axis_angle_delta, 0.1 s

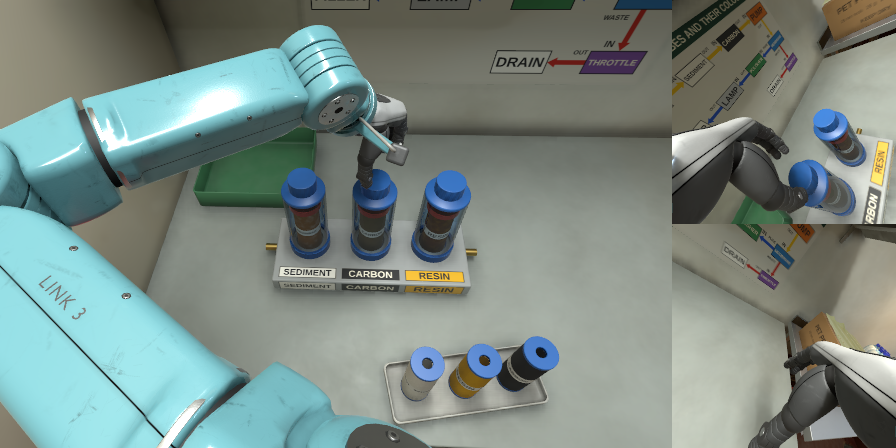R 460 -105 258, 0 0 -100, 100 0 0, 96, tips 15 -12 123, 21 106 124, 4 106 125. L 432 424 256, 0 0 -100, -100 0 0, 55, tips 16 -14 124, 21 -83 126, 4 -85 125. Base. Camera 71 256 671, 48 32 -82, 53 -85 -2

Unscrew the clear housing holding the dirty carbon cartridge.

right position: 0.0 0.0 0.0
left position: 0.1 0.3 -0.3; rotation: 0.83 -0.44 0.33 0.2; gripper: 6.1; thumb: -0.1 0.6 0.0; index: 0.0 -0.2 0.0; middle: 0.0 0.0 0.1
base: 0.0 0.0 0.0
